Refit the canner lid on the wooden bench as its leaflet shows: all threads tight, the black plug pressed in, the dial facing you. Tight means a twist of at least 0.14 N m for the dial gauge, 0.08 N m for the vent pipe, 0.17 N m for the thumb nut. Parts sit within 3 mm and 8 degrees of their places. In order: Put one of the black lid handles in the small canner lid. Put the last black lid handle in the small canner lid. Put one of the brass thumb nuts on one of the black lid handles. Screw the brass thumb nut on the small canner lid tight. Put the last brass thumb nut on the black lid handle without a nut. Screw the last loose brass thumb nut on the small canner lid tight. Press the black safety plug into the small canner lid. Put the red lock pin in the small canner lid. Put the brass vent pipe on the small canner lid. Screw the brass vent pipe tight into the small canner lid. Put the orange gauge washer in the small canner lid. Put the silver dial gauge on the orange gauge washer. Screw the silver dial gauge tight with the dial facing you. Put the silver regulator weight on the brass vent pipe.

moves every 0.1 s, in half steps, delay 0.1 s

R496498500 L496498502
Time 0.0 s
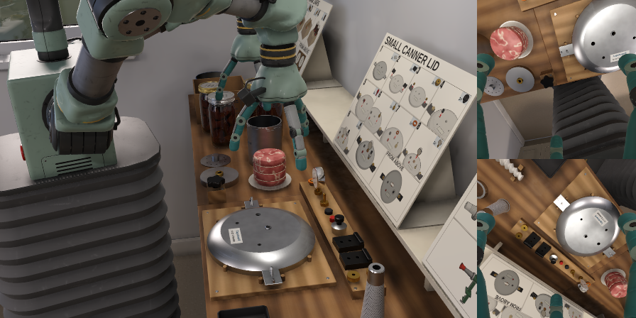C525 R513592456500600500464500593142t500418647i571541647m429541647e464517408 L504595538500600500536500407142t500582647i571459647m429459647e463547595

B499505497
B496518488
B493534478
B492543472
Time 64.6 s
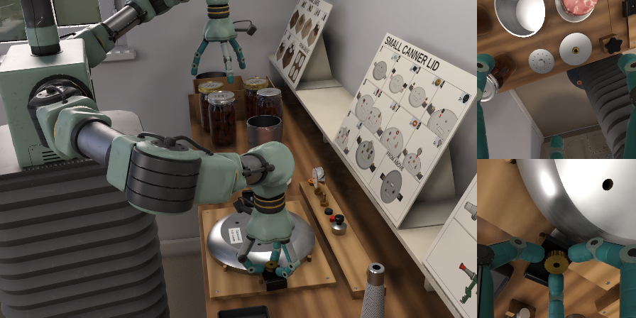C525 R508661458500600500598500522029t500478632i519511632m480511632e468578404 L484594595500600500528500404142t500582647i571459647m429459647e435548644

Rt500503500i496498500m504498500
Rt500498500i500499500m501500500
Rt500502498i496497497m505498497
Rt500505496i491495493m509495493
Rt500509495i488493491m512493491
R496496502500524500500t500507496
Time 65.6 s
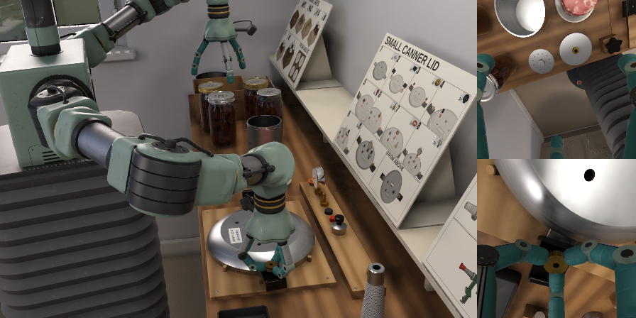C525 R508661458500600500600500494019t500482631i515509631m486509631e468579404 L484594595500600500528500404142t500582647i571459647m429459647e435548644

R498496502500646498500
R498494502500648498500
R498494502500648500500
R498494502500648500500
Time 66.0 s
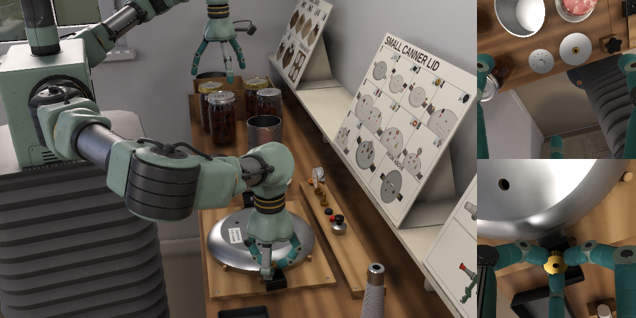C525 R508662458500600500565500424019t500482631i514509631m486509631e468581404 L484594595500600500528500404142t500582647i571459647m429459647e435548644

R498496502500646500500
R498494502500646500500
R498494502500648500500
R498494502500648500500e504504504
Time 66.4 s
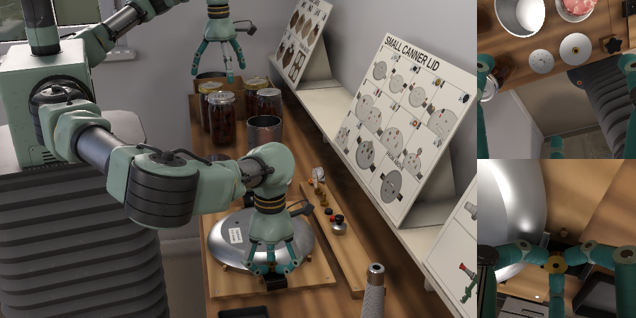C525 R508662458500600500488500401019t500482631i514509631m486509631e467583403 L484594595500600500528500404142t500582647i571459647m429459647e435548644

R498496502498648500500
R498494502498648500500
R498494500498648500500
R498494500500648500500
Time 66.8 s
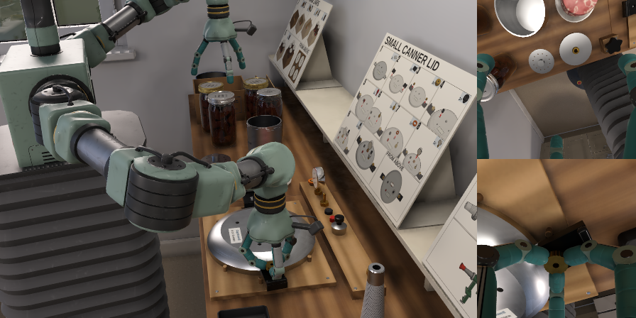C525 R508662458499600500419500441019t500482631i514509631m486509631e467584403 L484594595500600500528500404142t500582647i571459647m429459647e435548644

R498494500500646500500
R498496500500648500500
R498494500500648500500i491493493
R498494500500648500500
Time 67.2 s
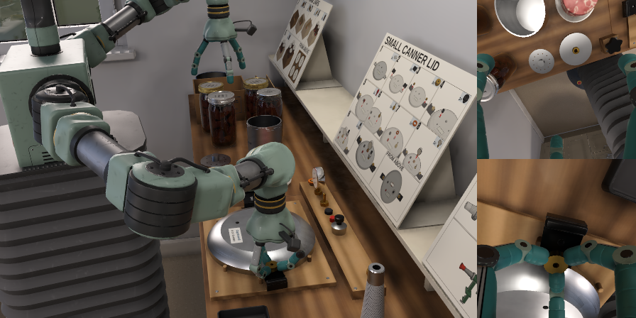C525 R508662458499600500402499519019t500482631i514509631m486509631e466586403 L484594595500600500528500404142t500582647i571459647m429459647e435548644

R498494500498648500500
R498496500498646500500e504504504
R498494500500648500500
R498494500500648500500t500507495m509493493
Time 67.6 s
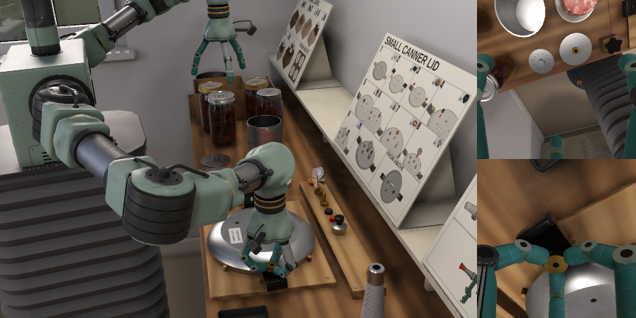C525 R508662458500600500448500585019t500482631i515508631m486509631e466589403 L484594595500600500528500404142t500582647i571459647m429459647e435548644

R496494500500648500500
R496494500500648500500
R496494500500646500500
R496494500500622500500
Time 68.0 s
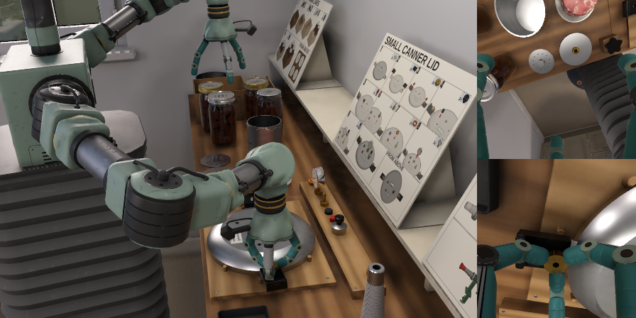C525 R508662458500600500527500596019t500482631i515508631m486509631e465590403 L484594595500600500528500404142t500582647i571459647m429459647e435548644

R498494500500578500500
hold
hold
hold
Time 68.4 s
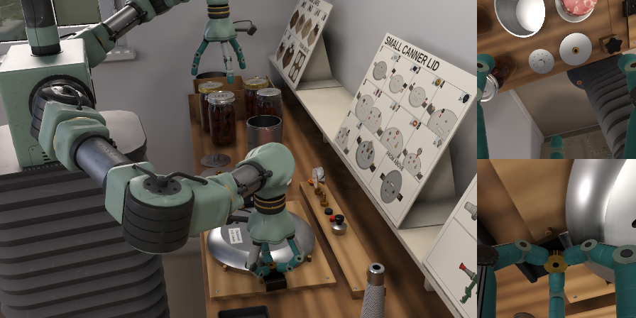C525 R508662458500600500573500569019t500482631i515508631m486509631e465592403 L484594595500600500528500404142t500582647i571459647m429459647e435548644

hold
Rm508493494
hold
hold
R498492502
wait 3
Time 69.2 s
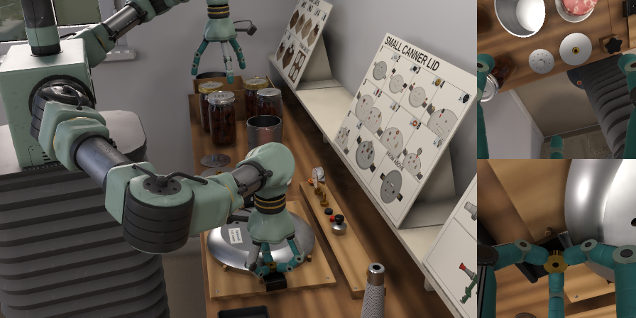C525 R508661458500600500573500568019t500482631i515508631m485508631e465591403 L484594595500600500528500404142t500582647i571459647m429459647e435548644

R496494500500498500500t500506497i492495495m507495496
R496494500500486500500t500502499i497498499m502498499
R496494500500446500500t500499500i501500500m499500500
R496494500500402498500t500498499i502501499m498501499
R498494500500368498500t500497499i503501499m498502499
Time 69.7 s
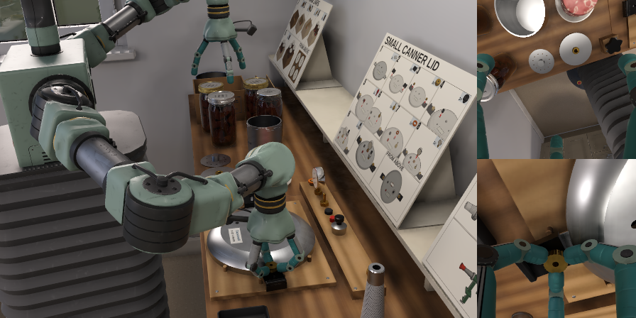C525 R508661458500600500567500574021t500481632i515509633m484508632e465591403 L484594595500600500528500404142t500582647i571459647m429459647e435548644

R498496500500354500500t500497499m497502499e506484501
R498496502500350500500t500498500i502501500m498501500
R498498502500350500500t500499501m498501501
R498498502500350500500i502501500
